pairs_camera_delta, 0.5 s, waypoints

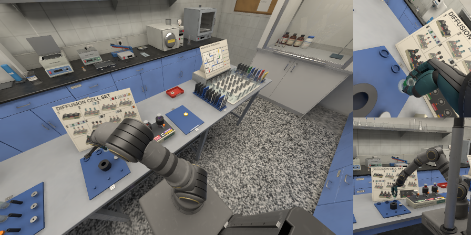R -421 172 683, 0 68 73, -75 -48 45, 14, tips 13 23 105, 18 49 106, 3 50 105. Base. Camera 697, 0 -68 -73

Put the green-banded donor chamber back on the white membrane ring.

position x=+97 y=-85 z=-30 rotation rx=+0.1 ry=-13.5 rz=-14.3 grip=-14 thumb thumb_x=+1 thumb_y=+14 thumb_z=-4 index index_x=-1 index_y=-10 index_z=-3 middle middle_x=+0 middle_y=-4 middle_z=-2 | base forward=+0 left=+0 turn_left=+0.0
